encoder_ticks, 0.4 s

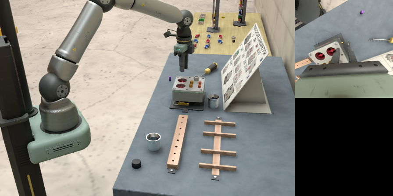R joints -18 36 -26 82 16 65 47, 622 12 125, 0 0 -100, 84 55 0, 25. Torso joints 477. Base. Camera -150 -1234 746, 37 80 -47, 90 -44 -4
1842,2457,1755,2986,2233,2793,2579,25,477,0,0,2048

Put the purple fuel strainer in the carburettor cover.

1757,2484,1773,2957,2234,2790,2685,25,477,0,0,2048
